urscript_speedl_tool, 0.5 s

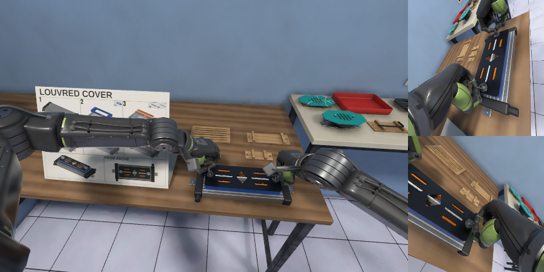R 235 472 367, 4 99 11, 3 -11 99, 0, tips 18 38 106, 20 51 108, 6 45 63, -10 43 56, -22 42 51. L 14 472 398, 7 100 4, -84 8 -54, 0, tips 18 -37 106, 19 -50 107, 6 -44 63, -10 -43 56, -22 -42 51. Base. Camera 526, 0 64 77, 100 0 0

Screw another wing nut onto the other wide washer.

speedl(in_tool([-0.002, -0.009, -0.003, 0.02, -0.07, 0.67]), a=5) # right
rq_move(255) # right
set_thumb([0.000, 0.000, 0.000]) # right
set_index([0.000, 0.000, 0.000]) # right
set_middle([0.000, 0.000, 0.000]) # right
set_ring([0.000, 0.000, 0.000]) # right
set_little([0.000, 0.000, 0.000]) # right
speedl(in_tool([0.002, -0.010, -0.001, 0.02, 0.04, 0.57]), a=5) # left
rq_move(255) # left
set_thumb([0.000, 0.000, 0.000]) # left
set_index([0.000, 0.000, 0.000]) # left
set_middle([0.000, 0.000, 0.000]) # left
set_ring([0.000, 0.000, 0.000]) # left
set_little([0.000, 0.000, 0.000]) # left
set_base([0.000, 0.000, 0.000])
